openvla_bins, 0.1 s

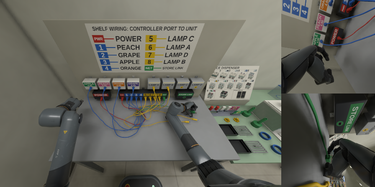R 410 146 729, 72 64 27, 51 -75 43, 16, tips 16 24 107, 26 69 109, 6 44 75, -13 41 66. L -414 96 589, -52 39 76, -23 80 -56, 16, tips 17 -24 108, 26 -68 109, 6 -44 75, -13 -40 66. Base. Camera 621, 0 -72 -70

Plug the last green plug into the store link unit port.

128 129 129 128 128 128 43 128 128 128 128 128 128 128 128 128 128 128 128 128 128 128 128 128 128 42 128 128 128 128 128 128 128 128 128 128 128 128 128 128 128
